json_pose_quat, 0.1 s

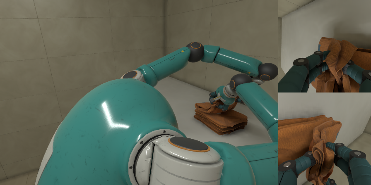R 498 243 138, 15 72 -67, -26 69 68, 4, tips 0 -12 143, 12 9 146, -12 9 146. L 621 282 152, 2 72 -70, 21 -68 -70, 6, tips 0 30 144, 12 7 143, -12 7 144. Base. Camera -11 -421 490, 17 92 -34, 98 -20 -5
{"right": {"position": [0.498, 0.243, 0.138], "rotation": [0.119, -0.093, 0.910, 0.385], "gripper": 0.004, "thumb": [0.000, -0.012, 0.143], "index": [0.012, 0.009, 0.146], "middle": [-0.012, 0.009, 0.146]}, "left": {"position": [0.621, 0.282, 0.152], "rotation": [0.386, -0.916, -0.095, -0.052], "gripper": 0.006, "thumb": [0.000, 0.030, 0.144], "index": [0.012, 0.007, 0.143], "middle": [-0.012, 0.007, 0.144]}, "base": [0.000, 0.000, 0.000]}

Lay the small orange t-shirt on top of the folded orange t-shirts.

{"right": {"position": [0.498, 0.240, 0.133], "rotation": [0.118, -0.092, 0.908, 0.391], "gripper": 0.000, "thumb": [0.000, 0.006, 0.134], "index": [0.012, -0.009, 0.137], "middle": [-0.012, -0.009, 0.138]}, "left": {"position": [0.622, 0.279, 0.148], "rotation": [0.391, -0.914, -0.098, -0.049], "gripper": 0.000, "thumb": [0.000, 0.012, 0.138], "index": [0.012, 0.018, 0.136], "middle": [-0.012, 0.019, 0.136]}}
